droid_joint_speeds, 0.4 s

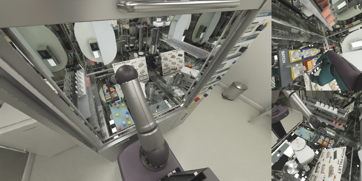R joints -4 50 -1 78 34 12 -72, 733 55 127, 23 -28 -93, 79 62 1, 25, tips 15 19 125, 15 74 126, 6 43 74, -10 41 65, -21 39 59. Torso joints 748. Base. Camera 17 120 785, 63 -29 -72, -42 -91 0

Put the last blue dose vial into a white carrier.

[0.69, -0.37, 0.79, 0.80, -0.05, -0.23, -0.41, 0.74, 0.000, 0.000, 0.000, 0.000, 0.000, 0.000, 0.000, 0.000, 0.000, 0.000, -0.002, 0.000, 0.000, 0.000, 0.002, 0.000, 0.000, 0.000, 0.000]
